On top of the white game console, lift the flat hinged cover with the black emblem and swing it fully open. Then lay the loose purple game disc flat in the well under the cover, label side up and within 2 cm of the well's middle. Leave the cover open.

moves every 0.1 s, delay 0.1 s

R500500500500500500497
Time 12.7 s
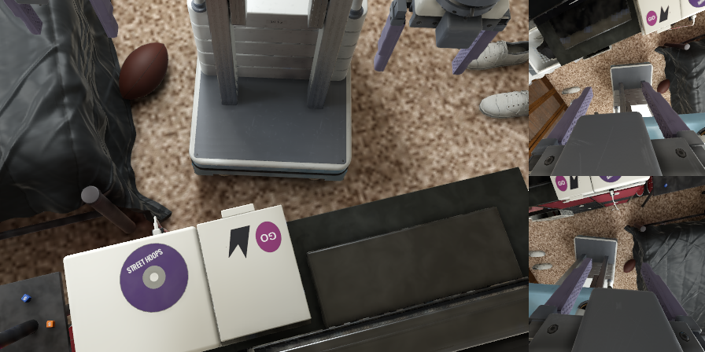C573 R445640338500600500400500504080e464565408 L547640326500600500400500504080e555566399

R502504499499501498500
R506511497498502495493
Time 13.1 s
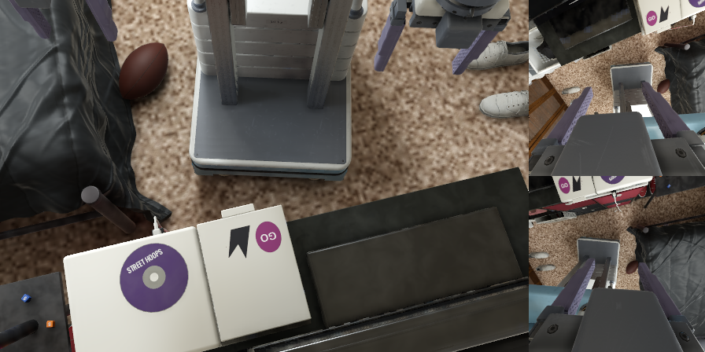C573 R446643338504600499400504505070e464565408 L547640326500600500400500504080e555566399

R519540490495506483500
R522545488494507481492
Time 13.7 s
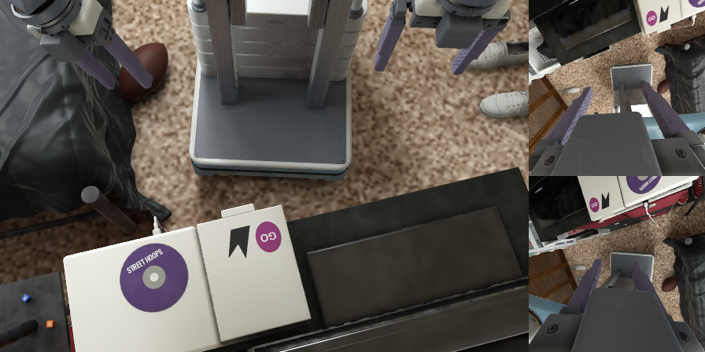C573 R458666332536593487408537514048e460566398 L547640326500600500400500504080e555566399

R522545487493508480500
R522545487493508480493
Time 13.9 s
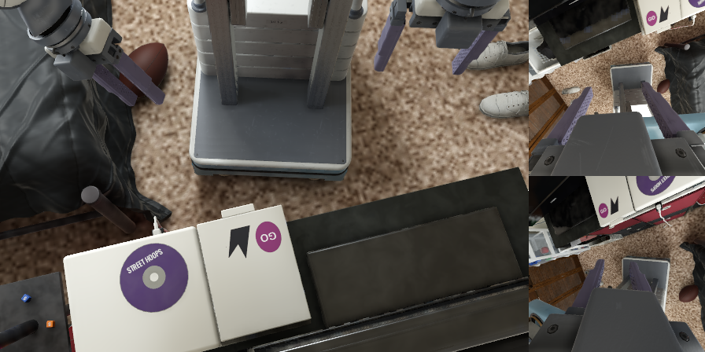C573 R462674329546587481415549517040e456567391 L547640326500600500400500504080e555566399

R522545487493507480500
R521545487493508480494
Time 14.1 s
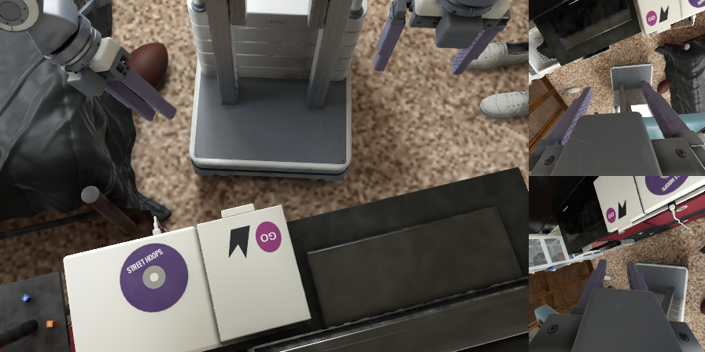C573 R466682327556579476422560518033e451570382 L547640326500600500400500504080e555566399

R521545487492508479500
R520544486492508480497
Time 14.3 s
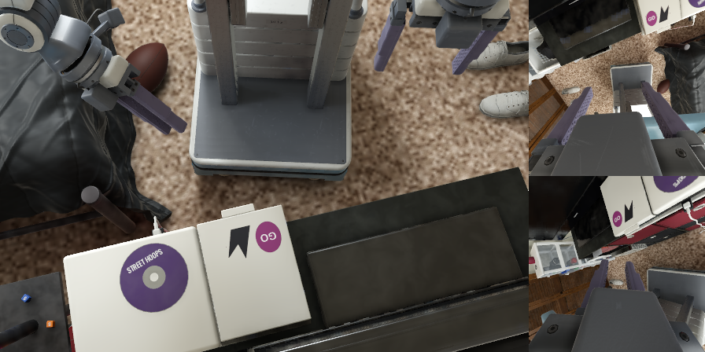C573 R470691325564571470432570519027e444576371 L547640326500600500400500504080e555566399

R520544487492508480500
R520544487493508480500
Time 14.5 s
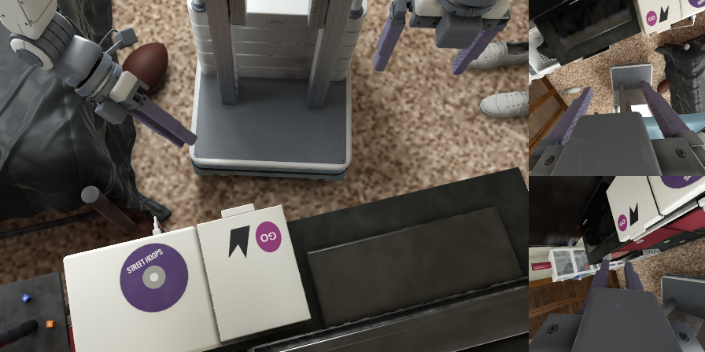C573 R473699323571560464442579519024e437585360 L547640326500600500400500504080e555566399

R520544487493508480500
R519544487493507480500
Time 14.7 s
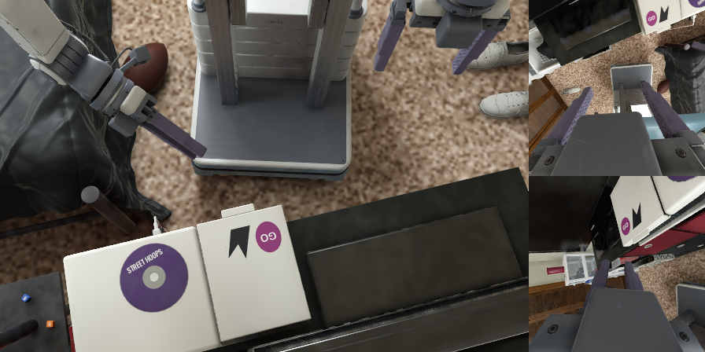C573 R477707320576549458454587518024e430598350 L547640326500600500400500504080e555566399

R519544487493507480500
R519544488493508480500
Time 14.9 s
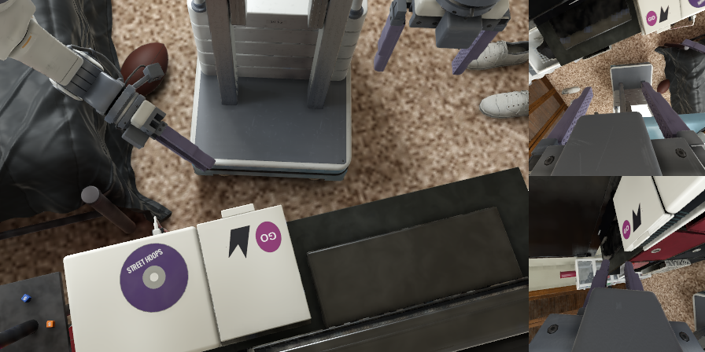C573 R481714318580538453466593516024e426614342 L547640326500600500400500504080e555566399

R518542489494507481500
R517539490494507482500
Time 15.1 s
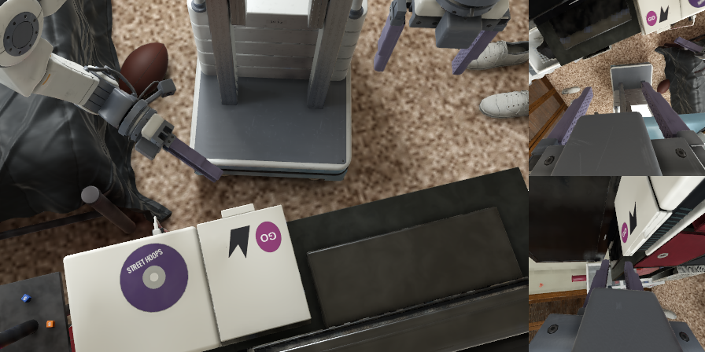C573 R484722315582525448479597513024e424630336 L547640326500600500400500504080e555566399

R513532492495506485500
R510524495497504489500
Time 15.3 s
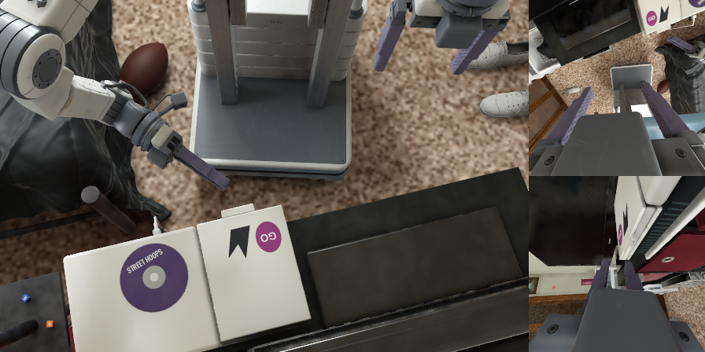C573 R487729314582514444490599510024e426646333 L547640326500600500400500504080e555566399

R506514497498503494500
hold
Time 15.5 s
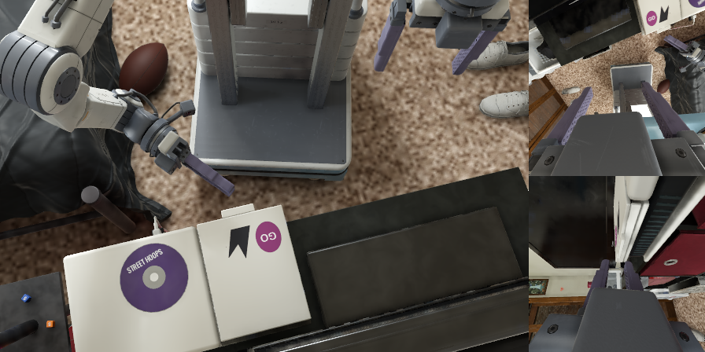C573 R489733313581508442497600509024e428656332 L547640326500600500400500504080e555566399

hold
hold
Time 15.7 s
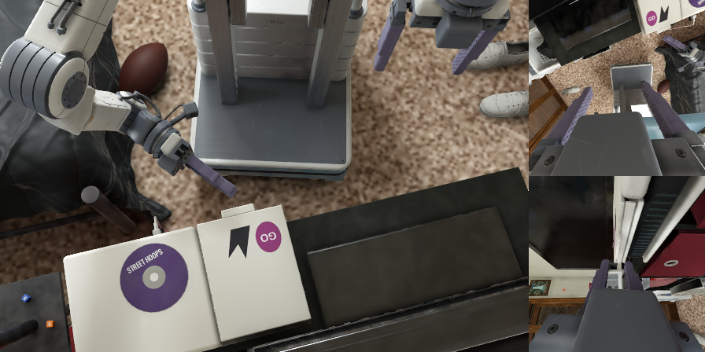C573 R489734313581507441498600508024e429659332 L547640326500600500400500504080e555566399

R500500499
R502500492
R503499485
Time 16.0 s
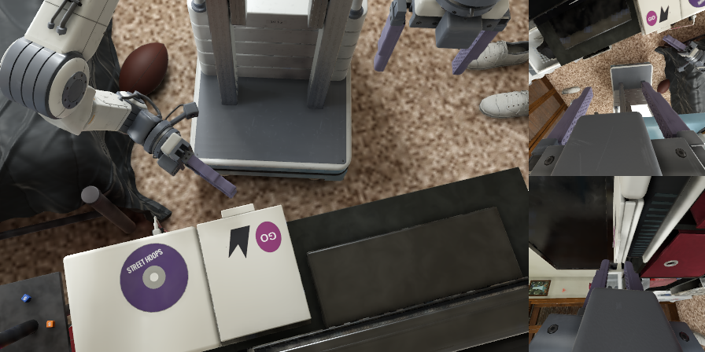C573 R489734312581507441498600508024e429659332 L547640326500600500400500504080e555566399

R505495480501500500500
R505489480503500500500
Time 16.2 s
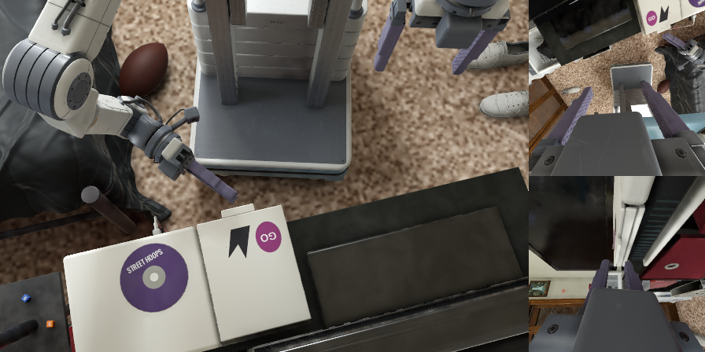C573 R490734309581507441498600508024e431659331 L547640326500600500400500504080e555566399

R503476484507500501500
R502463490510500502500
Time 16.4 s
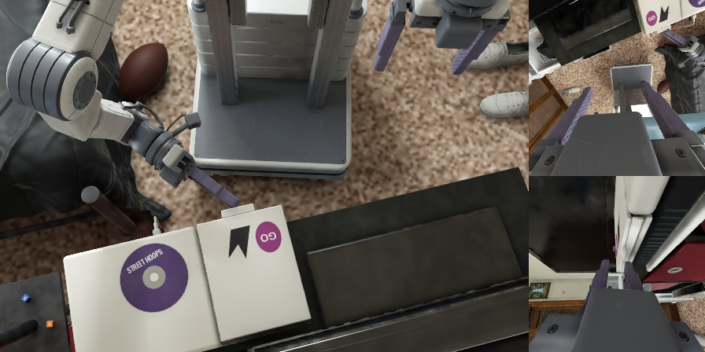C573 R491732306581508441498599510024e434656330 L547640326500600500400500504080e555566399

R502453491513500503500
R503451490514500504500
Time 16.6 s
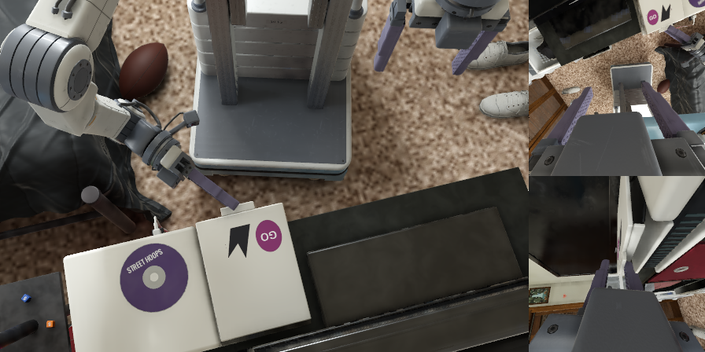C573 R491725304580513442496598517024e435647329 L547640326500600500400500504080e555566399

R504452485515500504500
R505454481515500504500
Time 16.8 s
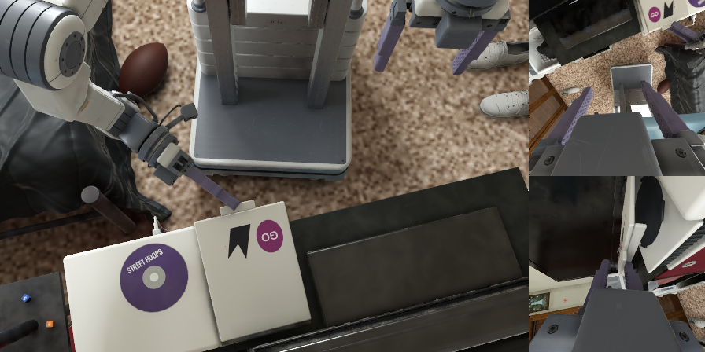C573 R491716302580521444493596526024e437633330 L547640326500600500400500504080e555566399

R506455477516500503500
R507457474516500503500
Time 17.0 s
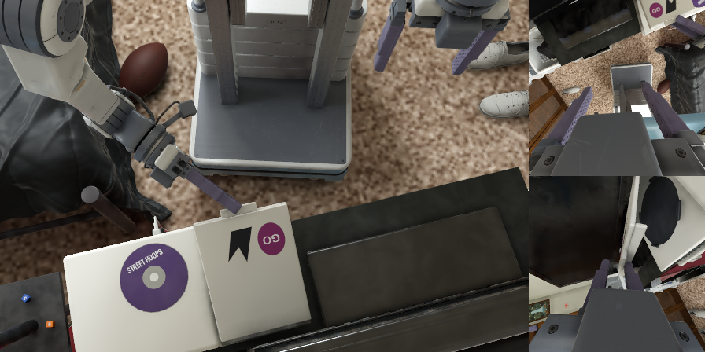C573 R492708298579528446491593535024e441620332 L547640326500600500400500504080e555566399

R507460470515500503500
R508462467515500504500
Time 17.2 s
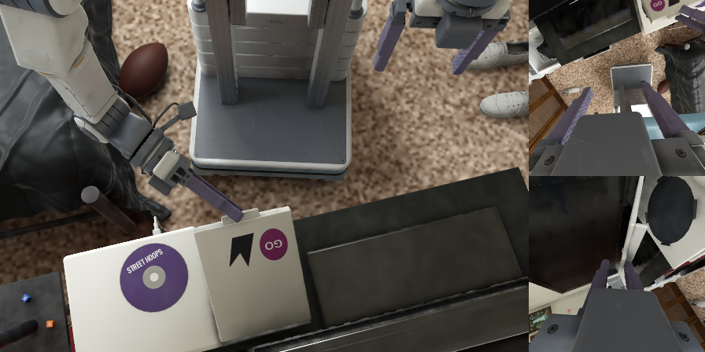C573 R494700294579535449489589545024e445608337 L547640326500600500400500504080e555566399

R508466464515500504500
R509468462516500504500
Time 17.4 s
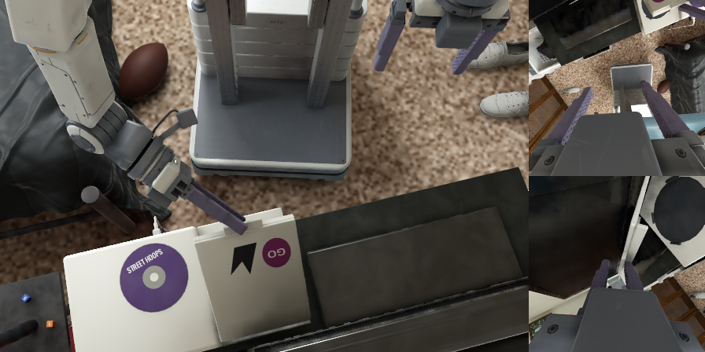C573 R496692286578543454486583554024e451597343 L547640326500600500400500504080e555566399

R509472459516500503500
R510475457516501503500
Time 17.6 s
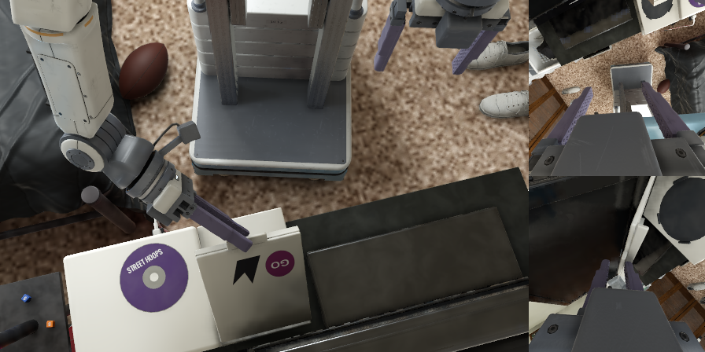C573 R497688281577548458484578560024e453595344 L547640326500600500400500504080e555566399

R510479456515501503500
R510482456515501503500
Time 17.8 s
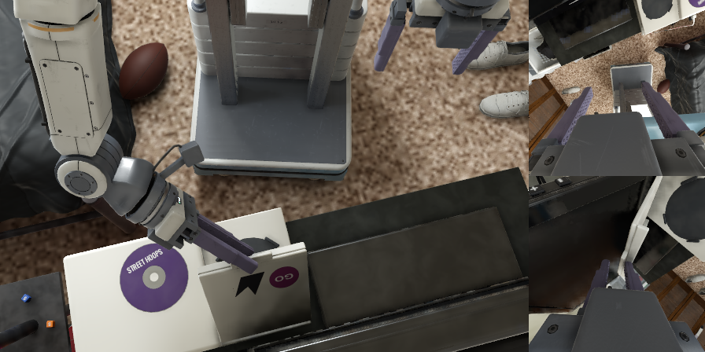C573 R499684273576554463483572568024e456594345 L547640326500600500400500504080e555566399

R509487460513501503500
R507491467511501503500
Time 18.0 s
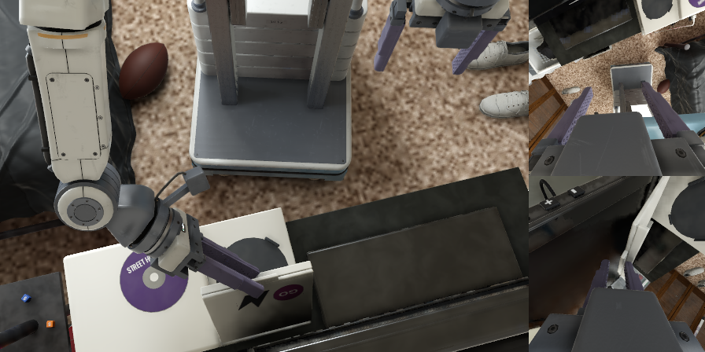C573 R501680263574559469481563575024e458598341 L547640326500600500400500504080e555566399

R506494475508501502500
R504496481506501501500
